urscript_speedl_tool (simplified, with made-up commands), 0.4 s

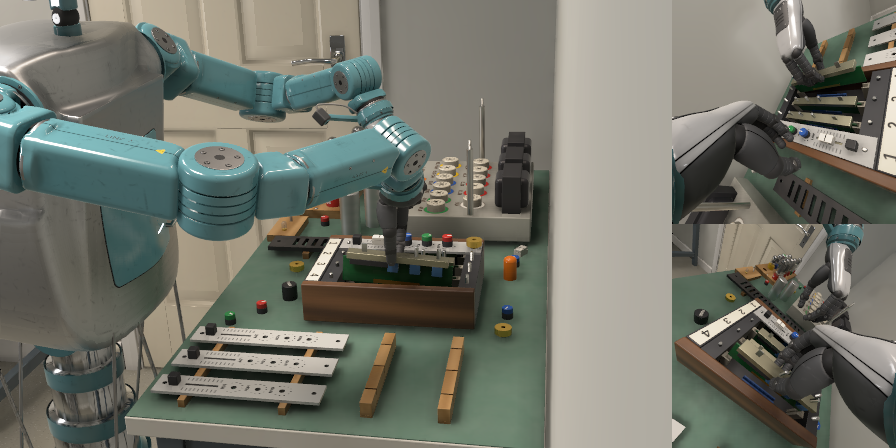R 56 533 1257, -7 100 -1, 20 2 98, 15, tips 15 32 124, 23 62 125, 7 62 126. L 75 510 1432, 0 100 0, -67 0 74, 25, tips 15 -26 125, 24 -67 126, 6 -67 126. Base. Camera 643, -2 36 93, 100 6 0

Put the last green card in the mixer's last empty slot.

right: speedl(in_tool([-0.006, -0.001, 0.026, 0.00, 0.00, 0.00]), a=5)
right: rq_move(254)
right: set_thumb([0.000, 0.000, 0.000])
right: set_index([0.000, 0.000, 0.000])
right: set_middle([0.000, 0.000, 0.000])
left: speedl(in_tool([0.000, 0.000, 0.000, 0.00, 0.00, 0.00]), a=5)
left: rq_move(187)
left: set_thumb([0.000, 0.000, 0.000])
left: set_index([0.000, 0.000, 0.000])
left: set_middle([0.000, 0.000, 0.000])
set_base([0.000, 0.000, 0.000])
